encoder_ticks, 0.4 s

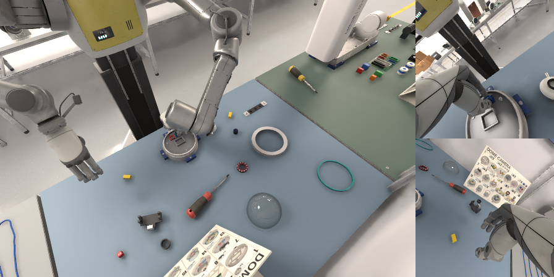R joints 106 77 -124 125 -134 43 -89, 527 -295 144, 0 1 -100, 100 1 0, 47, tips 13 19 134, 25 82 136, 7 83 135, -12 83 131. L joints 76 24 -91 68 -62 89 51, 498 8 46, 0 -1 -100, 100 -2 0, 0, tips 17 -39 133, 18 -60 135, 7 -49 67, -11 -47 61. Torso joints 780. Base. Camera 1004 -169 705, -50 31 -81, 58 81 -4
3260,2929,632,3468,528,2535,1037,47,13,19,134,25,82,136,7,83,135,-12,83,131,2916,2325,1007,2821,1346,3055,2633,0,17,-39,133,18,-60,135,7,-49,67,-11,-47,61,780,0,0,2048

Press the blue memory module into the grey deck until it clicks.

3262,2930,631,3469,530,2535,1035,47,13,18,134,25,83,135,7,83,135,-12,83,131,2918,2328,1008,2827,1347,3056,2637,0,21,-73,117,24,-27,116,7,-49,67,-11,-47,61,779,0,0,2048
